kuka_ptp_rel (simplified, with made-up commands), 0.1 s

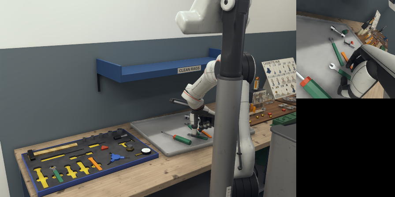R joints 15 5 117 -55 42 63, 578 -222 845, 2 -2 -100, 55 -84 3, 19, tips 24 38 154, 24 95 156, 9 62 105, -14 57 94, -30 56 85. Torso joints 344. Base. Camera -508 545 1436, 87 -39 -29, -41 -91 -1

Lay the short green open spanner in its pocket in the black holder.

PTP_REL {A1 0.24, A2 0.15, A3 0.19, A4 -0.17, A5 -0.45, A6 0.45}
GRIP(19.1)
